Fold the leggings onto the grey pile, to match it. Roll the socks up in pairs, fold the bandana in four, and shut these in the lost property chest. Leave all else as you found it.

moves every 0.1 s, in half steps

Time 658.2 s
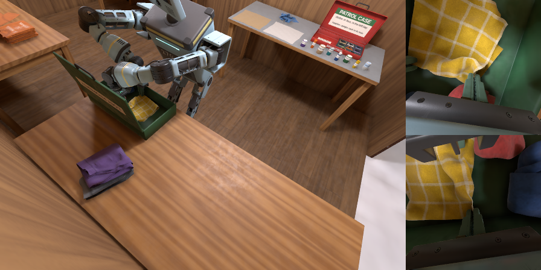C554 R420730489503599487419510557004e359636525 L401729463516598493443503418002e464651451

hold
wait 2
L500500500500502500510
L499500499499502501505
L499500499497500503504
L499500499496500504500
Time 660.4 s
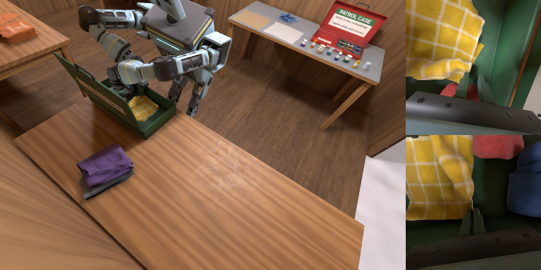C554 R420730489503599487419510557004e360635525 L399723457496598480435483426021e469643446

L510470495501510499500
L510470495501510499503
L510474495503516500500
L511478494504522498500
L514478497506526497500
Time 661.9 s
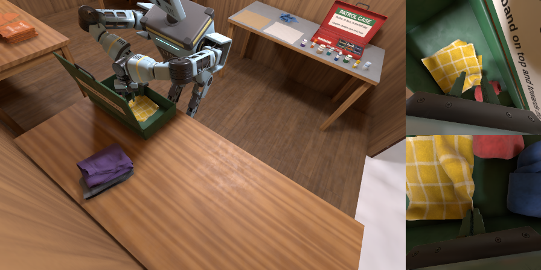C554 R420730489503599487419510557004e360635525 L415705452497600495402496479035e487634433

L532486492504524496500
L520490497503516497500
L507496498
hold
hold
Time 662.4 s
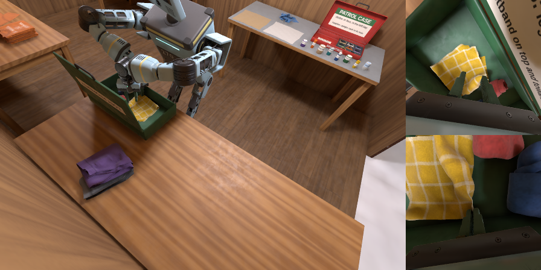C554 R420730489503599487419510557004e360635525 L418704452498600497401497489035e491633430

R500500500500500500505 L504502498500510500503
R500500500500500500511 L508504494499522499505
L510506493499528499500
R500498497500500500518 L510506493501528499503
L508506494501528499500
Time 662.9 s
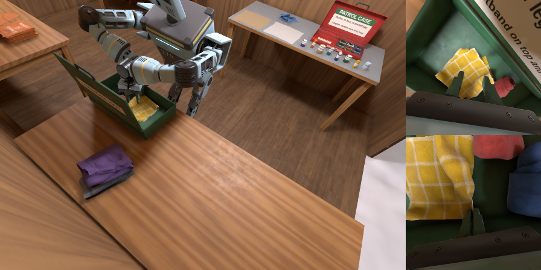C554 R420730489503599487419510557007e360635525 L421705450498600497400498509043e493634429

R500496500500500500522 L507508493499528499500
R500486500501500501500 L508508491499528499500
R501474499502500504504 L510508493500528500505
R504460496503500506500 L510508493500528500500e510498495
R505450494502500504504 L510510493499528499500
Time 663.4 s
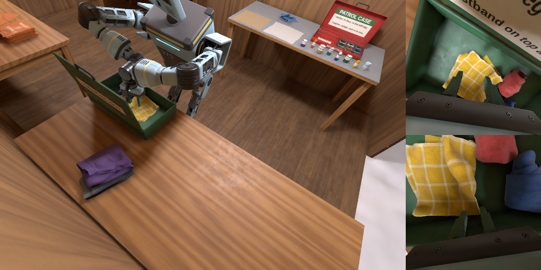C554 R421723488501599488418507557034e361631525 L423707448498600497406499535048e496636428

R505452494502500504500 L510510493499526499500
R510462493502500504500 L508510494501524499503
R517476488502500504500e526476481 L510512493500518500500
R522486482502500504504 L511512491499512499500
R530492476502500504500 L512514493499508499500
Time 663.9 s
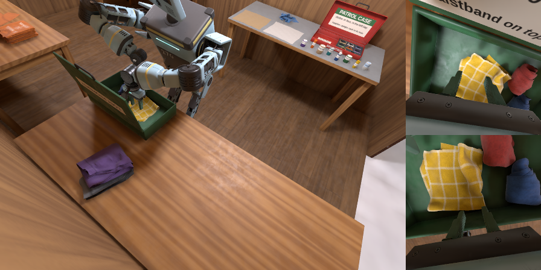C554 R425715485497599489418504557038e366624522 L426710446498600497414500551051e498637427

R537494472503500503500 L511518494500506500500
R541494467503500503500 L511518491499506501500
R546496466503500503504 L511518491499506501503
R543498469 L510516493500506500500
R539498470500500503500 L508516494500506500500
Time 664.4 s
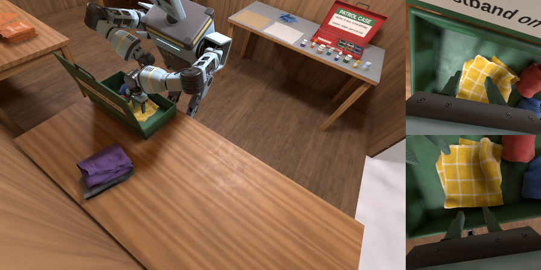C554 R436714477494599492418500557042e376625511 L428715444498600496417500556054e500639425

R533500473e536498473 L507518493499506501500
R530502476500500500500 L507518496499506501500
R529506478 L506516497500504500500
R528510479501500499500 L503514497
R526512481 L503514497499502499500
